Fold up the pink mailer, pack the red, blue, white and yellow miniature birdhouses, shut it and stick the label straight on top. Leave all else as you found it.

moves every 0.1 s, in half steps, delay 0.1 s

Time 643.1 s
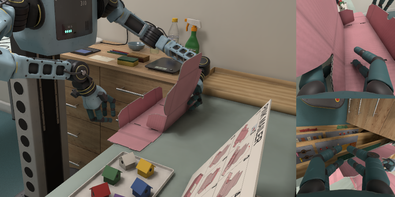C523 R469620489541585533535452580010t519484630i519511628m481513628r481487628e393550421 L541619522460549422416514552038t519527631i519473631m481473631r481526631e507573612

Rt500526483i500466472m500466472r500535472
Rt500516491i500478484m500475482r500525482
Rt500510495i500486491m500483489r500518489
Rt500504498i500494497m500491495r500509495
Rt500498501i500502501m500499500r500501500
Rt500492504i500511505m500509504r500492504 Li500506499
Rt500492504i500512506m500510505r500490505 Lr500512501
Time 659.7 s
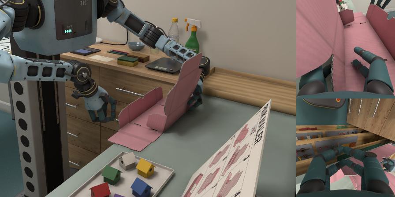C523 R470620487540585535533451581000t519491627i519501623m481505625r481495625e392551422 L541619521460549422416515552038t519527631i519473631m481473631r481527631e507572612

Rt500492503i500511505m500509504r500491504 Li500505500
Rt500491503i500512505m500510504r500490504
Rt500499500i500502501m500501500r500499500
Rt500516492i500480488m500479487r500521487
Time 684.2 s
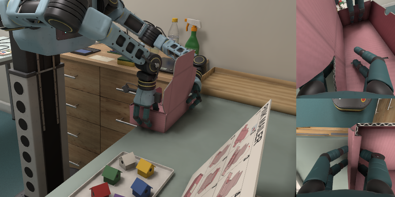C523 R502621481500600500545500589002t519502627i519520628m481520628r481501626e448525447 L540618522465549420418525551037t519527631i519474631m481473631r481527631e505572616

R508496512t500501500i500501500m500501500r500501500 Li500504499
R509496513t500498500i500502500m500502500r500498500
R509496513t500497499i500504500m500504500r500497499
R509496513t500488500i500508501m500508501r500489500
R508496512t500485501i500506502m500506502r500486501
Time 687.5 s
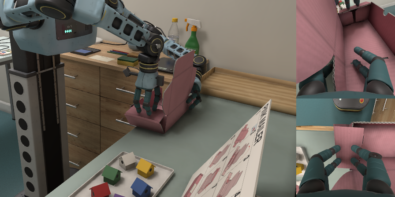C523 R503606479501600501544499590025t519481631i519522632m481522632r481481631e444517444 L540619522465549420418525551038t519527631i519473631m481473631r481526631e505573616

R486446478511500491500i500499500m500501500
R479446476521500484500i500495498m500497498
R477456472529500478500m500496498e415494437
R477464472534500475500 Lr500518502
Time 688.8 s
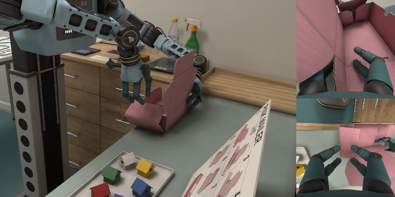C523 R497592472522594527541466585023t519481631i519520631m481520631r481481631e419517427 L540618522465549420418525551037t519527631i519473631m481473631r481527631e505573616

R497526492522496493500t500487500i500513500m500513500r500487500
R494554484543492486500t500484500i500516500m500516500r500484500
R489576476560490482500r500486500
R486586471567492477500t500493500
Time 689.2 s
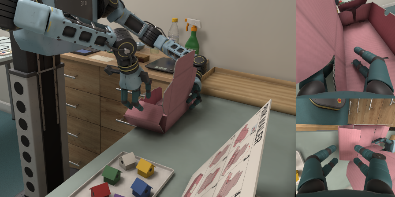C523 R496597471524588541536453580046t519468631i519531631m481531632r481470631e416522424 L540618522465549420418525551037t519527631i519473631m481473631r481527631e505573616

R484588472564498469500e438618486 Lr500517501
R483582475557504462500e439606495
R488558482539508469500 Lr500517502
hold
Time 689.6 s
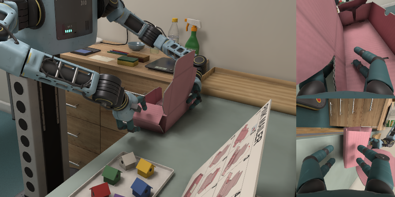C523 R494610467536563569524423559055t519464631i519536631m481536631r481464631e406542421 L540619522465549420418525551037t519527631i519474631m481473631r481527631e505572616

hold
hold
hold
R509502521 Lr500516502
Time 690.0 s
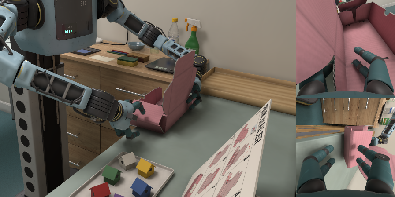C523 R493612466541557571521418553055t519464631i519536631m481536631r481464631e403547421 L540618522465549420418525551037t519527631i519474631m481473631r481527631e505573616

R517502537
R524500551498500501500
R528496553496500501500
R528488553487500506500
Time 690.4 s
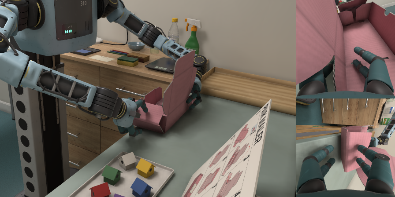C523 R496612472541558571522418554055t519464631i519536631m481536631r481464631e405547422 L540618522465549420418525551037t519527631i519474631m481473631r481527631e505573616

R528478553481500511500e551448504
R528476553470502516500e570426511
R527478552463504517500e581408520 Le496506498
R526486550457504522500 Li500505500r500516503
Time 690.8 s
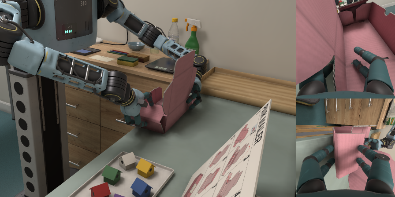C523 R500609480537568563526427563055t519464631i519536631m481536631r481464631e413541423 L540618522465549420418525551037t519527631i519474631m481473631r481527631e505573616

R526492545453504524500
R521498534452504525500e591416557
R516502523452504525500r500501500e579442558 Li500505499
R511504512451504523500e572454560
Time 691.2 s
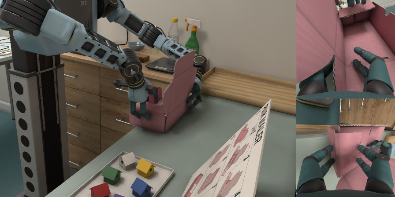C523 R504609487528586543536449578056t519463631i519536631m481536631r481463631e429525430 L540618522465549420418525551037t519527631i519473632m481473631r481527632e505572616

R510504508451504523500t500501500r500502500 Lr500516502
R507508507449504524500
R506514506452504525500t500502500
R502524503458504523500t500501500r500502500e561506565
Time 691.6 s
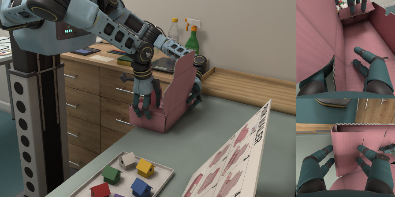C523 R505610488516597516543478588056t519464631i519536631m481536631r481463631e441518440 L540618522465549420418525551037t519527631i519473632m481473631r481527632e505572616

R499532498467502522500 Li500505498
R494540492481502518500r500501500
R493542486493500514500
R491544479499500510500r500499500e504540492
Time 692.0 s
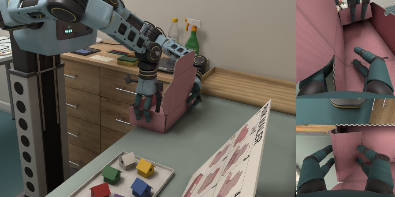C523 R504615487504600499546499589055t519464631i519536631m481536631r481465631e449519449 L540618522465549420418525551038t519527631i519473631m481473631r481527632e505572616

R490542478503500508500e495542482 Lr500516501
R492530484e492534481
hold
hold
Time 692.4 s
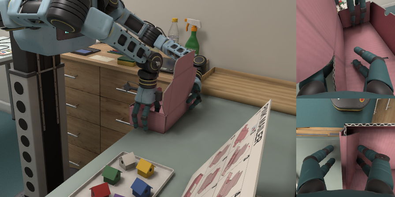C523 R503621484500600500546500589055t519464631i519536631m481536631r481464631e449526447 L540618522465549420418525551038t519527631i519473631m481473631r481527631e505573616

hold
Ri500499500m500499500
Li500505499
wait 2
R499502498
hold
Rm500499499
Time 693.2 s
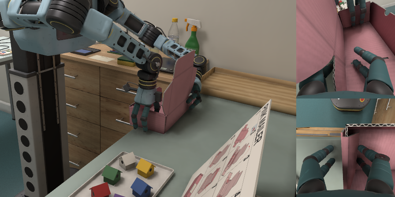C523 R503621483500600500546500589055t519464631i519536631m481536631r481464631e449526447 L540619522465549420418525551038t519527631i519473631m481473631r481527631e505572616

hold
hold
R504494499496500493500t500505500r500505500
R508488497492500484500i500499500m500500501
R513484494483500471500i500500499r500505500e491478494
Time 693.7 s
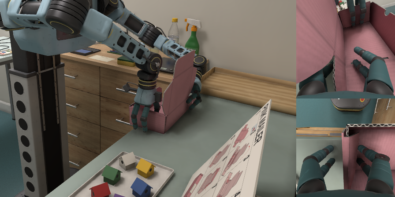C523 R503621483501600500546500589055t519465631i519536631m481536630r481465631e449526447 L540619522465549420418525551038t519527631i519473631m481473631r481527631e505573616

R516484492479500461500t500503499i500493499m500493500r500505499e491480494
R517484493476500453500t500510497i500480496m500480496r500517496e487488487 Lr500515502
R519484492475500452500t500518495i500468492m500469491r500528491e493496493 Li500505500
R516488494475500452500t500515496r500524492
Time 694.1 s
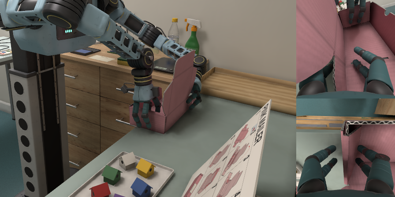C523 R505619482520597489546501589044t519472630i519532630m481530631r481472630e447523446 L540619522465548420418525551038t519527631i519473631m481473631r481527631e505572616

R516492494475500452500t500492502i500507502m500510502r500489502e499514496
R513494494477500451500i500519505m500520505r500479506e500530493
R513494494476500449500i500524506m500524506r500477506
R514500493476498449500i500516502m500510502r500489502e508546502 Li500506499
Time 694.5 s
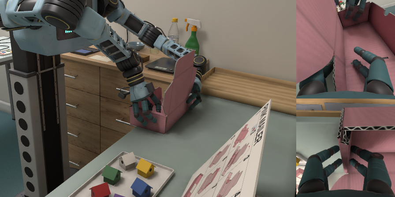C523 R508617481545586476546501589032t519475630i519523630m481522629r481479629e447524445 L540619522465548420417525551038t519527631i519473632m481473631r481527631e505573616

R517506493475498452500i500510501m500501500r500497500e507558500
R514508496482500466500i500504500e504554499 Lr500515503
Ri500500501
Ri500497500
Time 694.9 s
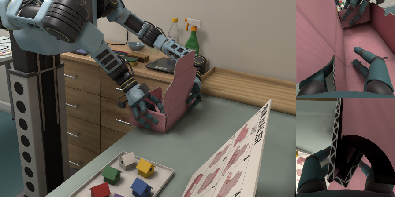C523 R511616480566567466545500589053t519470631i519539632m481532631r481469631e448532445 L540618522465548420417525551038t519527631i519473632m481473631r481527631e505572616

Ri500495499m500499500
Ri500493499
Ri500492499 Li500506498r500516502
Ri500492499
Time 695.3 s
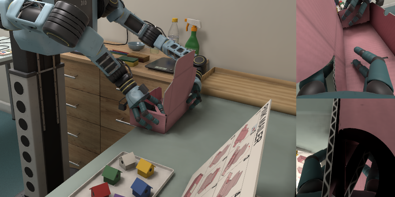C523 R512617479568565465546500589051t519470631i519537632m481531631r481470631e448534445 L540618522465548420417525551038t519527631i519473632m481473631r481526632e505572616

Ri500492499
Ri500492499
Ri500492499 Lr500516501
Rt500505500i500499500m500495500r500505500
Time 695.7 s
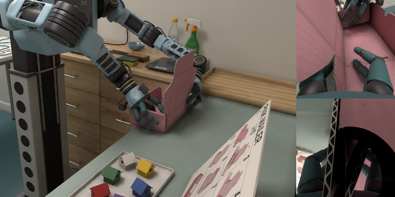C523 R512617479568565465546500589046t519470631i519532631m481530631r481470631e448534445 L540618522465549420418525551037t519527631i519473631m481473631r481526632e505572616

Ri500502500
Rm500495500
Rt500504500m500495500r500505500
Rt500504500m500495500r500505500
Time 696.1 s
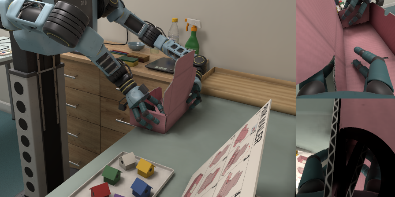C523 R512617479568565465546500589042t519474631i519533631m481526631r481473631e448534445 L540618522465549420418525551037t519527631i519474631m481473631r481527631e505572616

Rt500504500m500495500r500505500
Rt500504500m500495500r500505500
Rt500504500m500495500r500505500
Rt500504500m500495500r500505500
